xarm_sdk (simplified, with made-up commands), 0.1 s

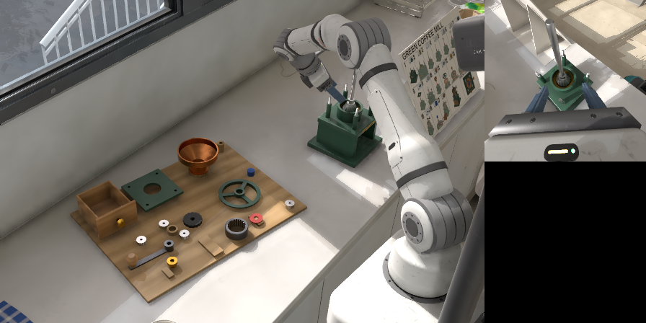R 584 -386 209, -38 -55 -74, -82 57 0, 68. Base. Camera -281 953 1233, 52 -57 -64, -73 -69 2
arm.set_servo_cartesian([584.2, -386.1, 209.3, -179.6, -42.3, -124.9])
arm.set_gripper_position(522)
base.move(0.0, 0.0, 0.0)

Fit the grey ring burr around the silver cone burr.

arm.set_servo_cartesian([586.6, -333.0, 215.0, -179.7, -42.3, -125.0])
arm.set_gripper_position(592)
base.move(-0.2, 0.0, 0.0)
